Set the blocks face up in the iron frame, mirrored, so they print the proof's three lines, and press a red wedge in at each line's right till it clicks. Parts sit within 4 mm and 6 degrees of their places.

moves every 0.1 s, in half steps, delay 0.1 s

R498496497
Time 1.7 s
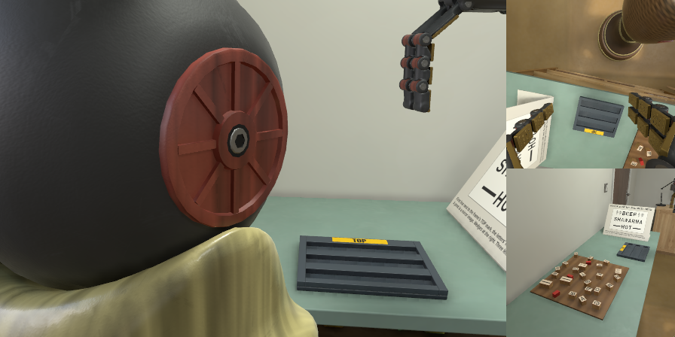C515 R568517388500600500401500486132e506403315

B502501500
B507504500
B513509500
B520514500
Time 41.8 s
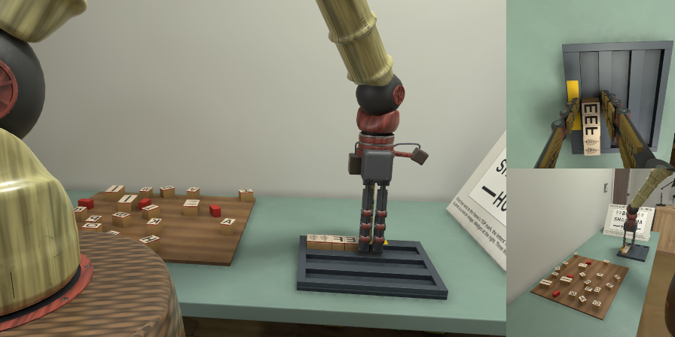C515 R558587454500600500488500401044e501445403

R481446504500496500500
R455446510500490500500
R421458523500480500500
R391478531500472500500
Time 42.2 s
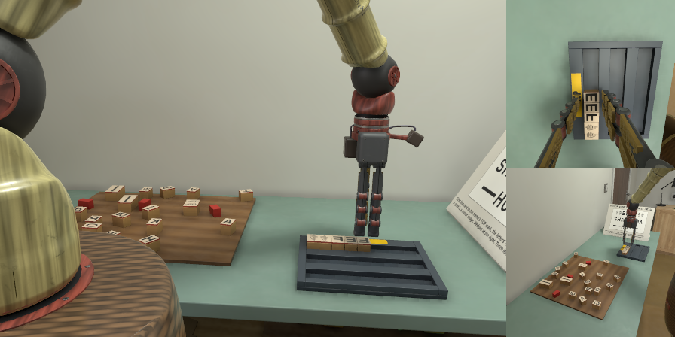C515 R553578455500600500492500400044e496438402

R375490536500468500500
R370496536499466503500
R368496535499466503500
R369496537501466502500
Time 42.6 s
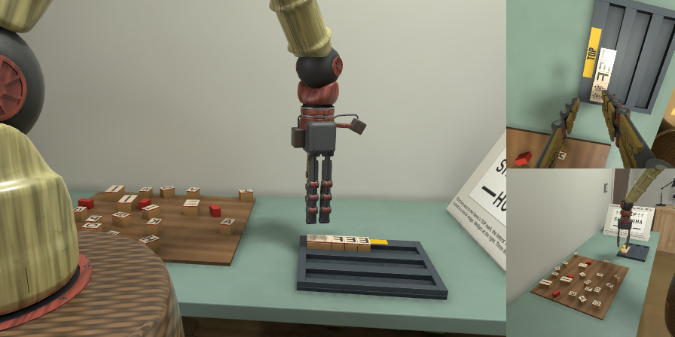C515 R528575463500600500515500401044e482432405

R368496535501466502500
R368498535501466502500
R369496537501466502500
R369496537499466503500
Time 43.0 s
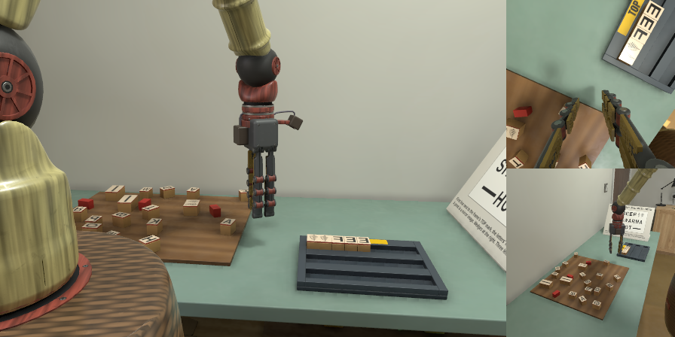C515 R500575471501600500539499408044e468428408

R369496537499466503500
R369498537501466502500
R367498538502466503500
R367498538502468503500
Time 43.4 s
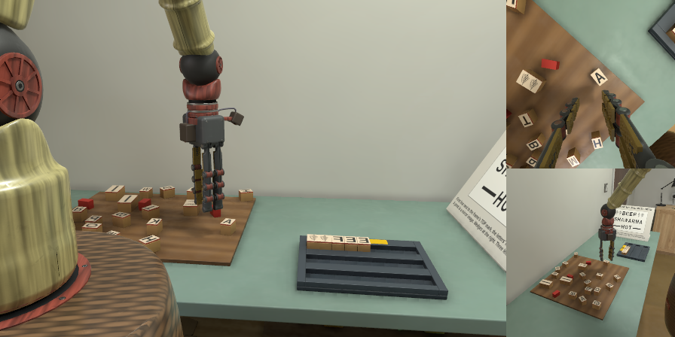C515 R472575480501600499561499421044e454428412

R370500539501468502500
R376504537499468503500
R386510534499470503500
R408510528502476503500
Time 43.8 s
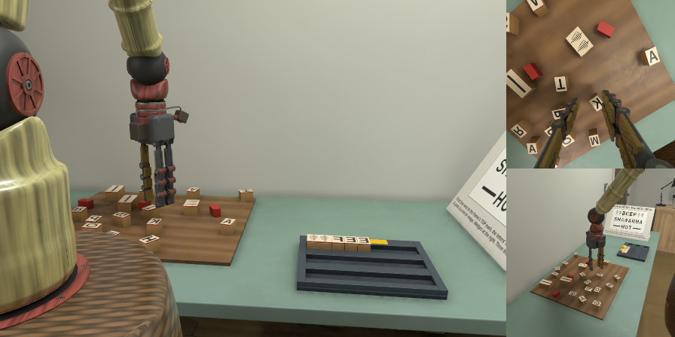C515 R447576487501600499576499435044e440430417

R430508520502482503500
R457504513501488502500
R480502505501494502500
R494500501
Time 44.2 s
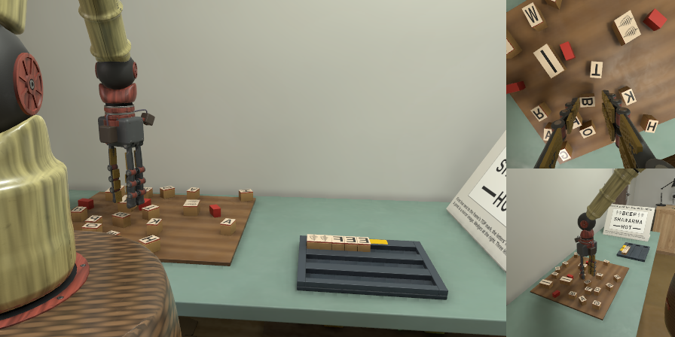C515 R428578493501600499586499450044e432433421

hold
hold
hold
hold
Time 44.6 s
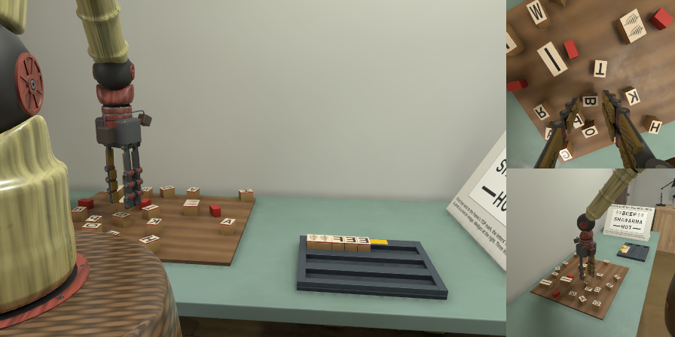C515 R427579493500600500587500450044e432433421

hold
R504498500
hold
hold
hold
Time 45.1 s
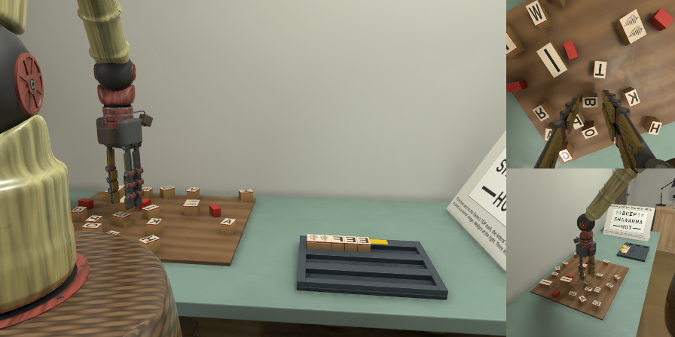C515 R427579493500600500587500450044e432433421

R501510497500498500500
R499524498
R499532498
R500530500
R501520497
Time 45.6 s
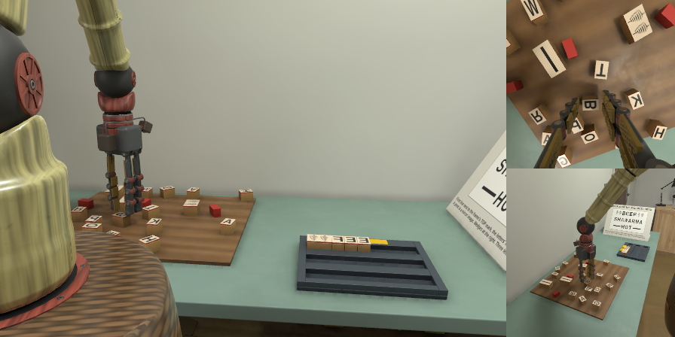C515 R427584494500600500587500451044e432436424

R502510496
hold
hold
R501498497500500500480
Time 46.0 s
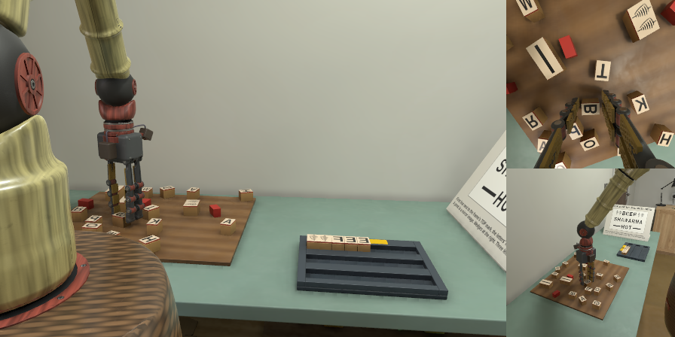C515 R427587493500600500587500451044e432438425

hold
hold
hold
hold
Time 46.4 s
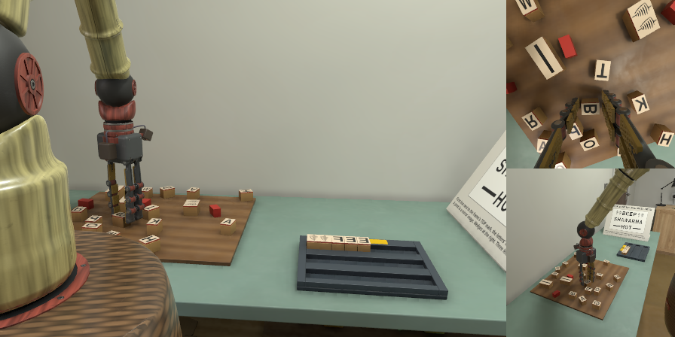C515 R427587493500600500587500451044e432438425

hold
hold
hold
hold
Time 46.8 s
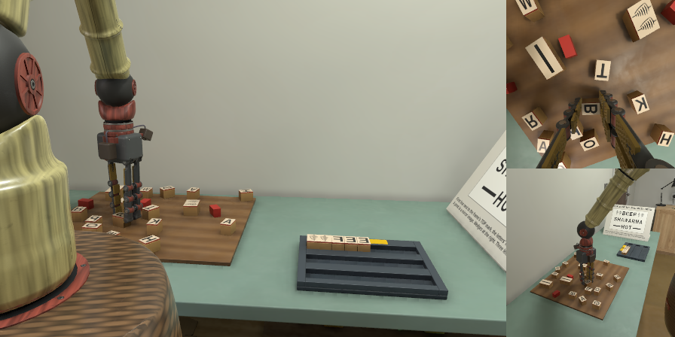C515 R427587493500600500587500451033e432438425

hold
R502484499
R502470499
R502452499
R509444495500502500500
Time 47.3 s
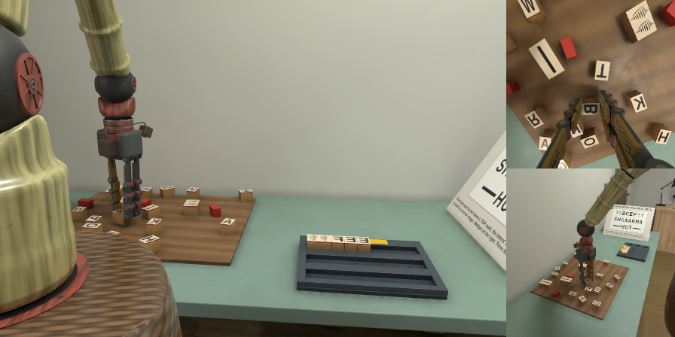C515 R427585494500600500587500451033e432436424

R532450491500508500500
R561468481498516501500
R594486471498524501500
R619494466500528500500
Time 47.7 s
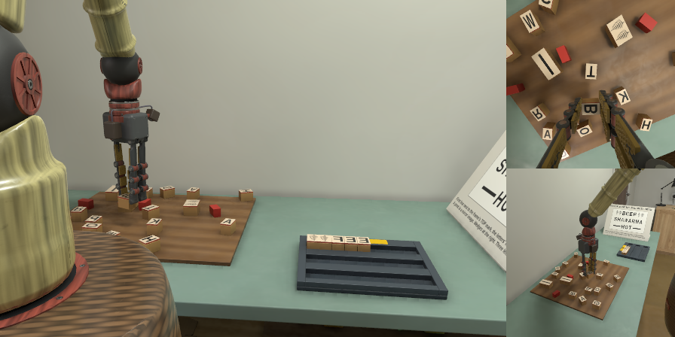C515 R433575491500600500584500446033e435430419

R630496461500530500500
R632496460499532498500
R632496460499532498500
R629498460498532497500
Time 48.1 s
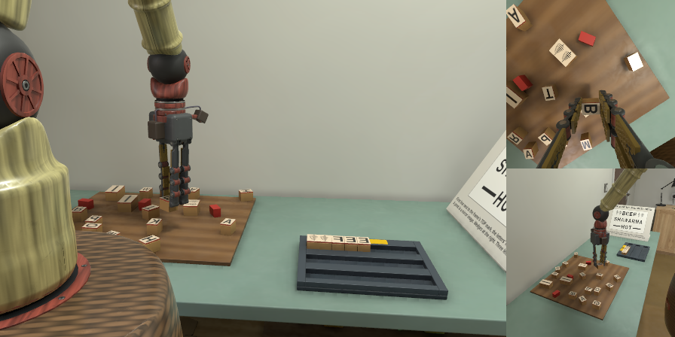C515 R460575484498600500570501428033e449428414

R629498460500532496500
R630498461501532497500
R630498461499534498500
R630498461499534498500
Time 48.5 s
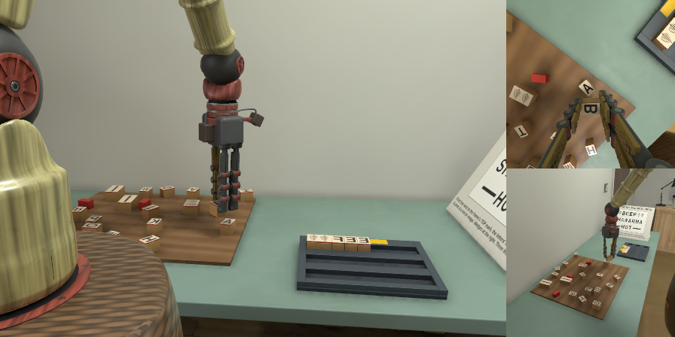C515 R488575475499600500551501414033e462428410

R629498460498532497500
R630496461500532496500
R629496460501532497500
R630496461499532498500
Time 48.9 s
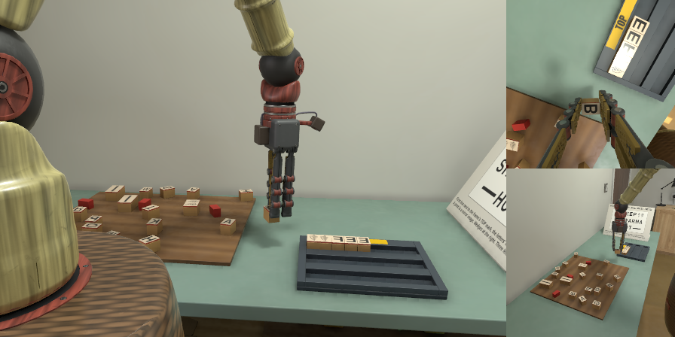C515 R516575467499600500528500404033e477431406

R630500461499532498500
R627504463498532497500
R616506465500530496500
R604508468500526496500
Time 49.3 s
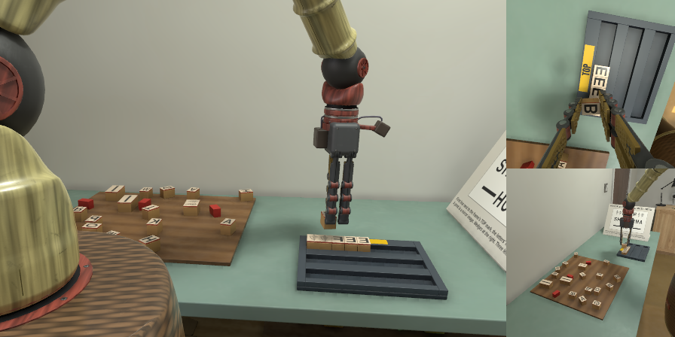C515 R544576459498600500505500400033e491436403

R581508476501520497500
R557506483501514497500
R531504489499508498500
R511500496
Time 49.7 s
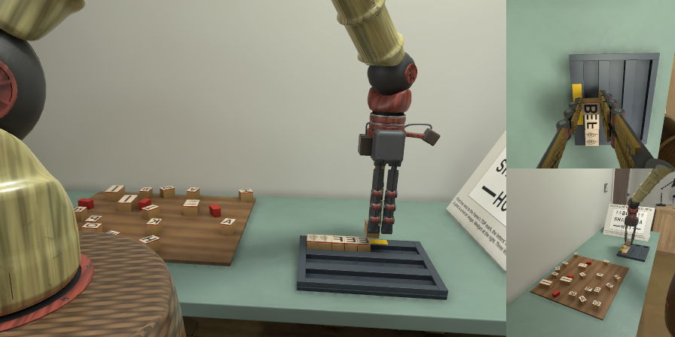C515 R563578453499600500489500401033e501442401

hold
hold
R499496498
hold
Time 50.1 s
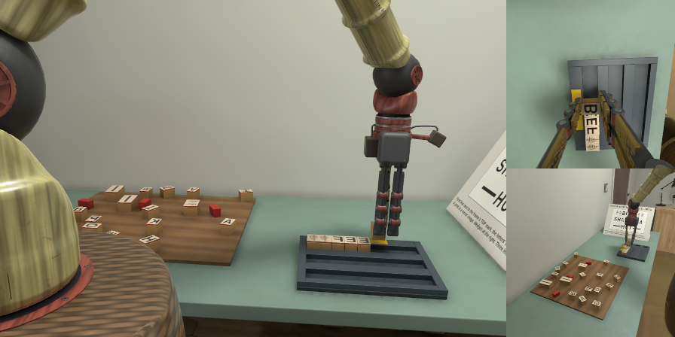C515 R564579453499600500488500401033e502443401

hold
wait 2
R496494498
hold
hold
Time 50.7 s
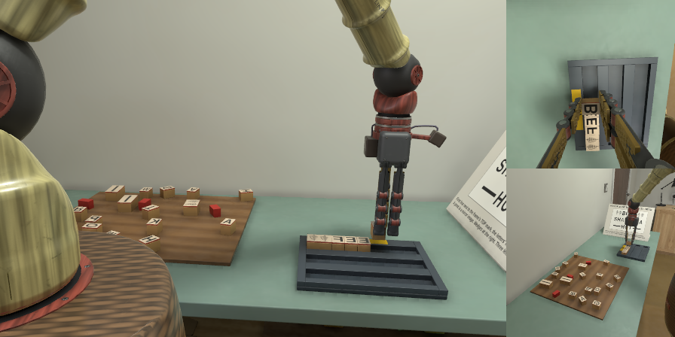C515 R564578453499600500488500401033e502443401

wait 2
R498508497
R496518498
R496524498
R499522498
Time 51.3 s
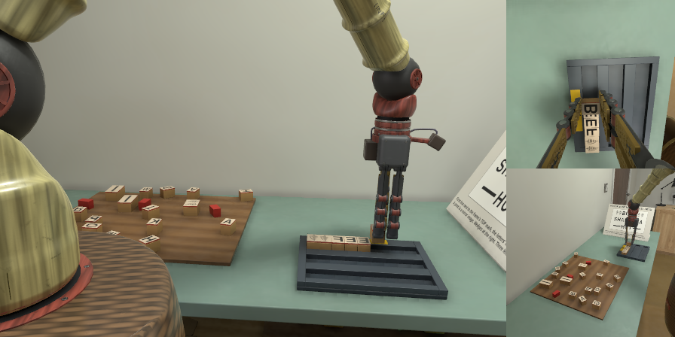C515 R564581453499600500488500401033e503444401

R498520497
R496518498
R496512498
R496506498
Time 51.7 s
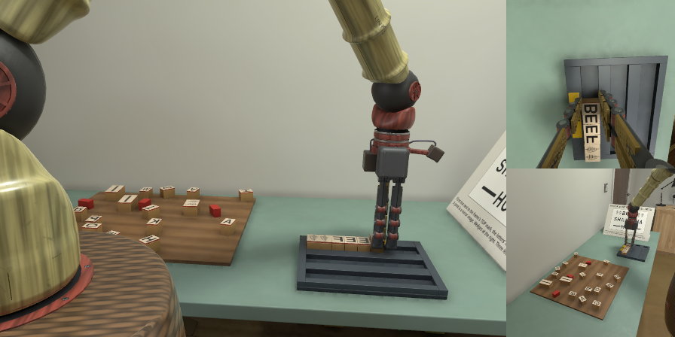C515 R564585453499600500488500401033e504447403

R496500498
hold
hold
hold
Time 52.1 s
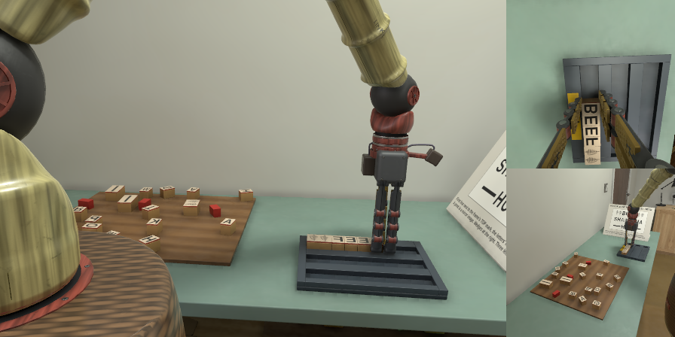C515 R564587453500600500488500401033e504447403

R499498498500498500511
hold
hold
hold
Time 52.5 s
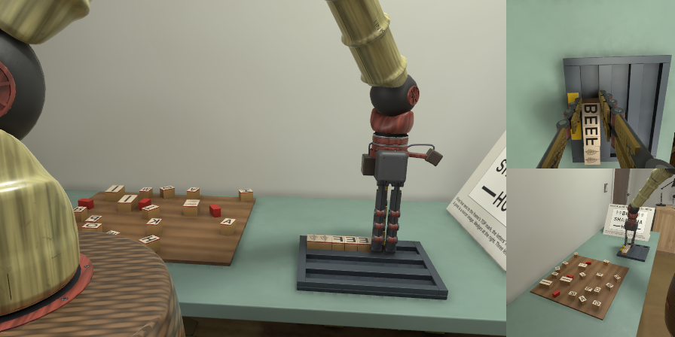C515 R564587453500600500489500401033e504448403

hold
hold
R499488498
R499478498
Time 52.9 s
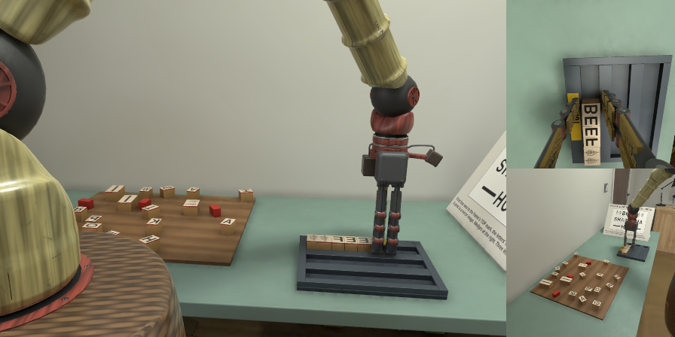C515 R564588453499600500489500401044e504448403

R494462501500504500500
R484446505500506500500
R460446519500514500500
R430458538500528500500
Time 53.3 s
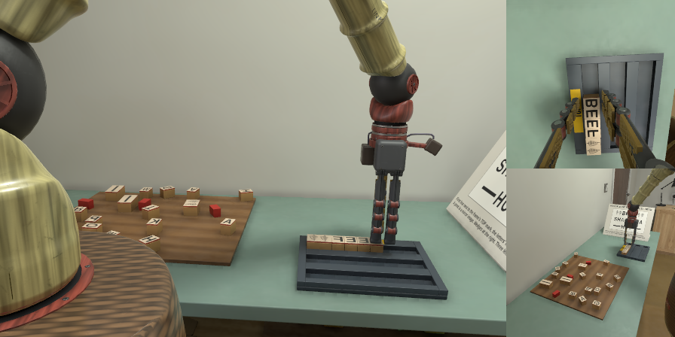C515 R562581453500600500486500401044e501443402

R406478552500540500500
R393490562500546500500
R388496562500548500500
R386496562500548500500
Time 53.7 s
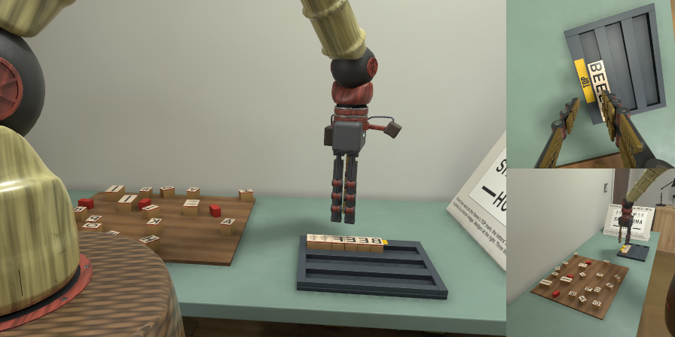C515 R544575464500600500461500408044e490437406

R386494562501548502500
R387496563501548502500
R387496563501548502500
R385498564501548502500
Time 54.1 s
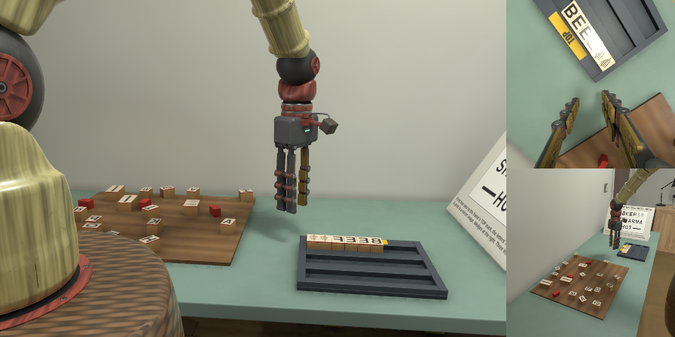C515 R520575479501600500431500428044e478436413

R385496564501548502500
R387496563501548502500
R387498563501548502500
R387502563501548502500
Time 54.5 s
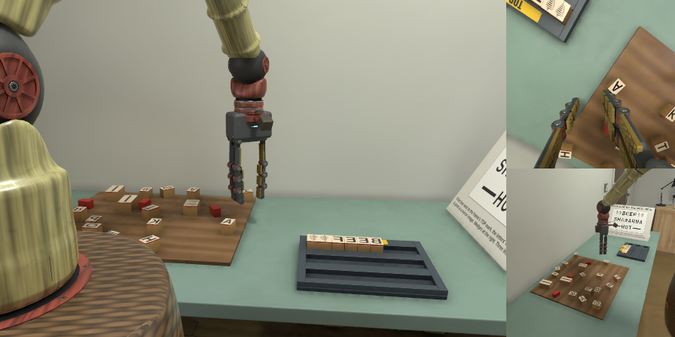C515 R496575493501600500410500457044e466436420

R392504560501546502500
R400506555501542502500
R418508545501534502500
R440508532501526502500
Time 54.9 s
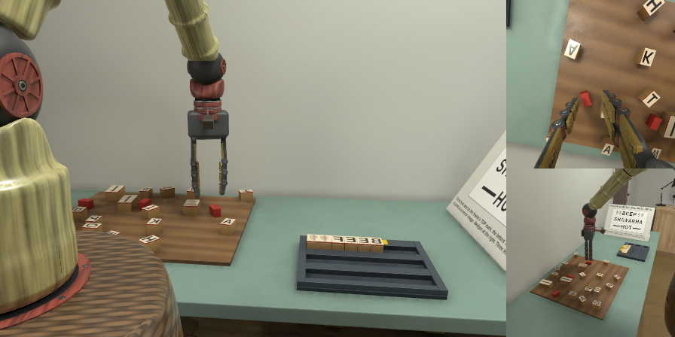C515 R473577506500600500401500490044e455440427

R463506519501516502500
R481502511503508501500
R492498502
hold
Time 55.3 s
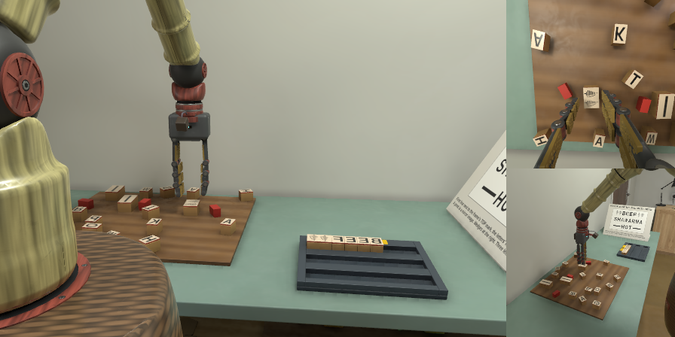C515 R463579512500600500400500503044e450443431

R499496498
hold
hold
hold
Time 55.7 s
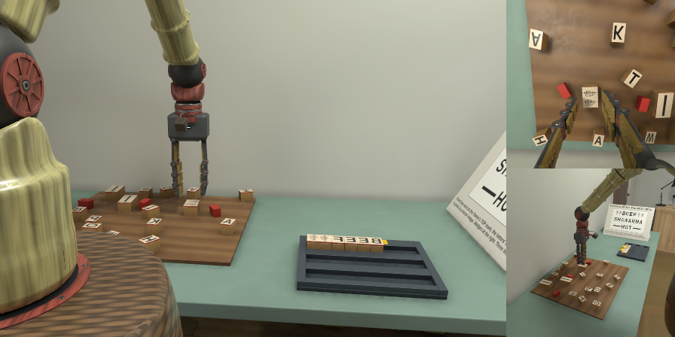C515 R463579512500600500400500503044e450443431

R501496497
hold
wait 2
R501510497
R499524498
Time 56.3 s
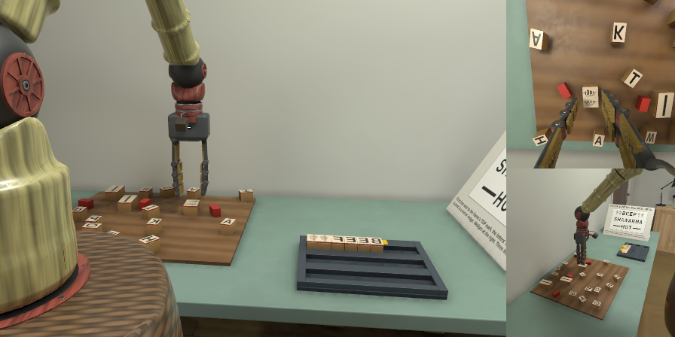C515 R463579512500600500400500503044e450443431

R498532497
R499528498
R501520497
R499510498
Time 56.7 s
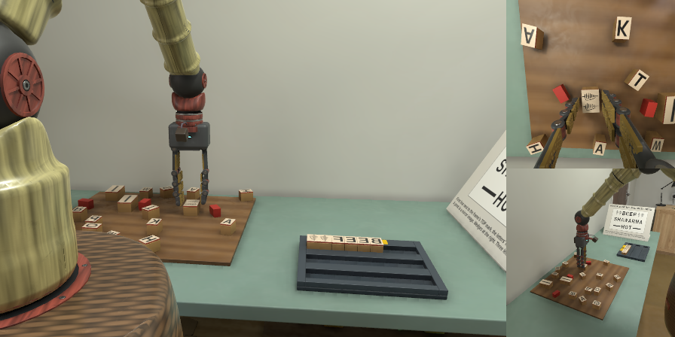C515 R463584512500600500400500503044e451447433

hold
hold
R499496498500500500480
hold
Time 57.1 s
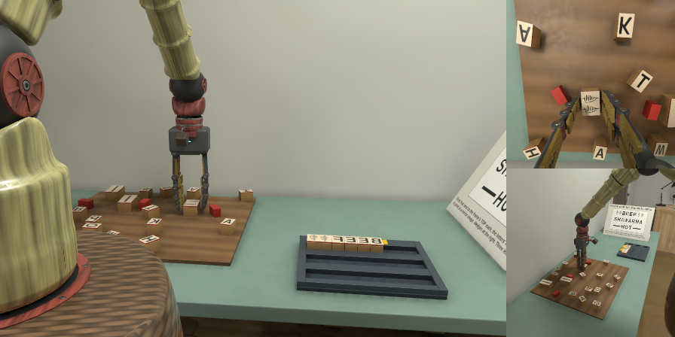C515 R463587512500600500400500503044e451448434

hold
hold
hold
hold
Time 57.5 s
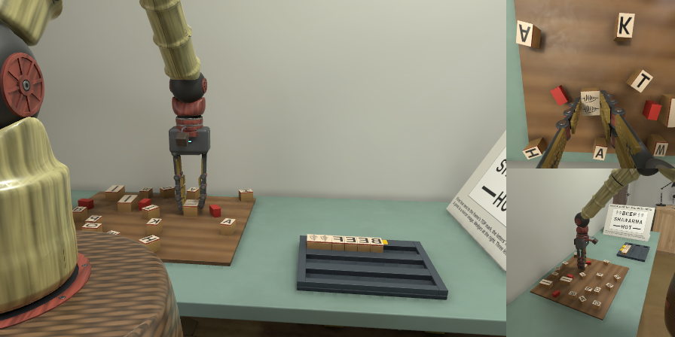C515 R463587512500600500400500503034e451448434

hold
hold
R499484498
R501470497
R501452497
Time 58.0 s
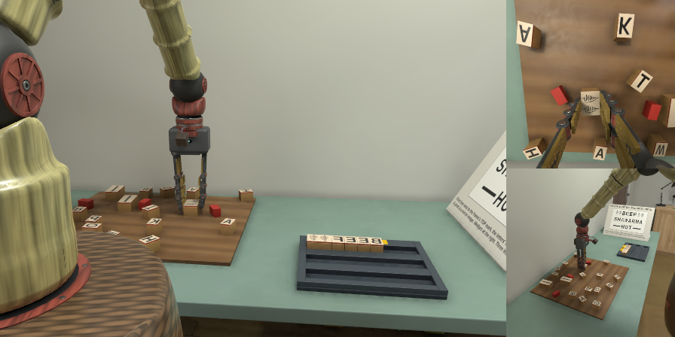C515 R463586512500600500400500503033e451448434

R505444493500498500500
R525452483500490500500
R551468468500480500500
R580484454498468501500
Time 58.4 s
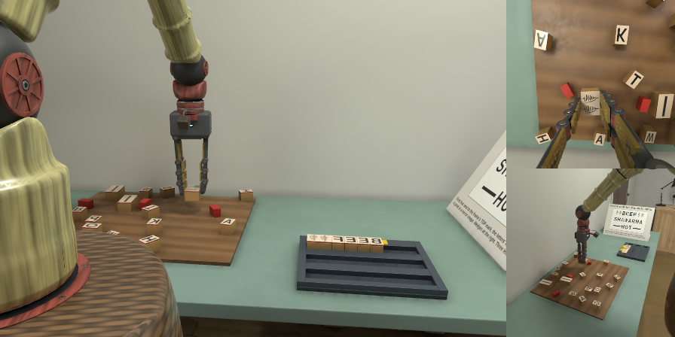C515 R466576511500600501400500500033e451441429

R603492443498460501500
R613496437500456500500
R612496435501456497500
R611496436501456497500
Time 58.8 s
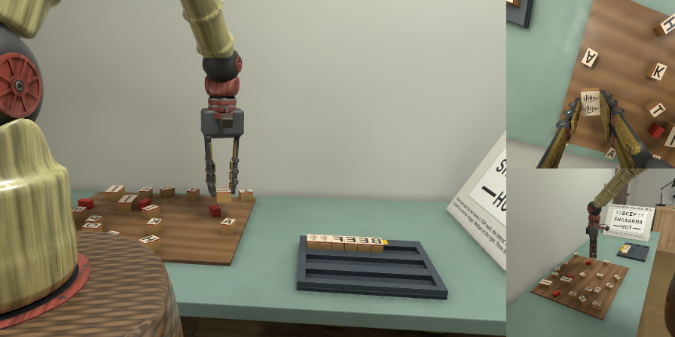C515 R486575499499600500404499473033e462438423

R610496434499454498500
R612498435499454498500
R612498435499456498500
R612496435499456498500
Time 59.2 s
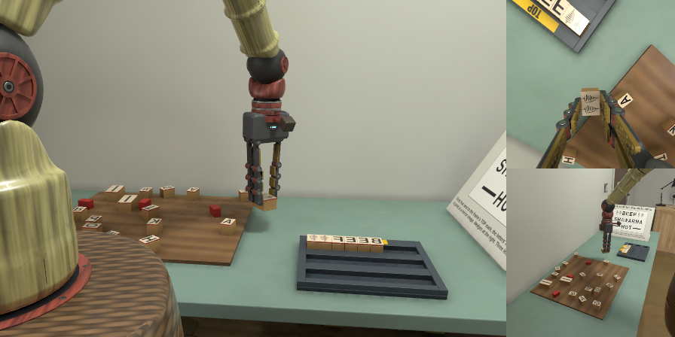C515 R507575487499600501416499446033e474436416

R611496436499454498500
R612496438501454497500
R613498437501454497500
R612498435501456497500
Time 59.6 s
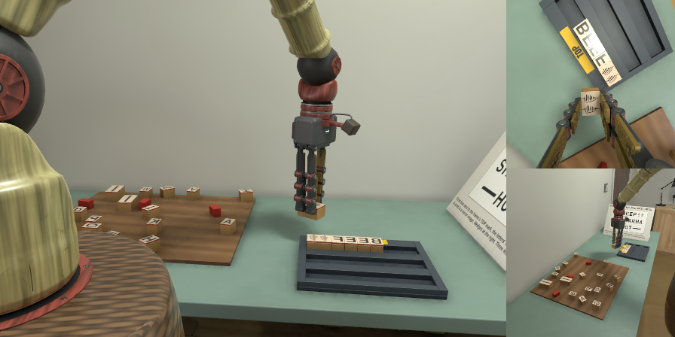C515 R532575474499600500438499421033e486437409

R610502439499456498500
R600506442499458498500
R591508450499464498500
R569508460501472497500
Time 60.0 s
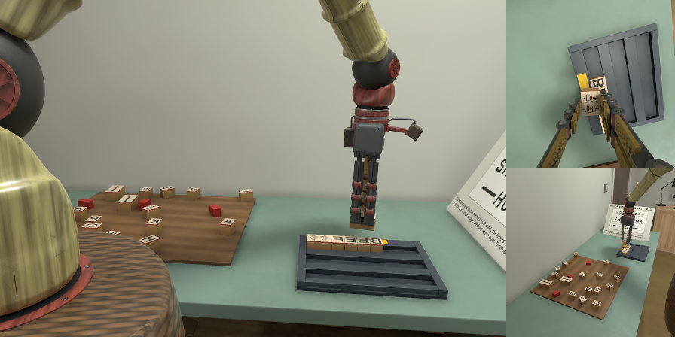C515 R558576459499600500471500404033e498442403

R547506470501480497500
R527502482501488497500
R511500491
hold
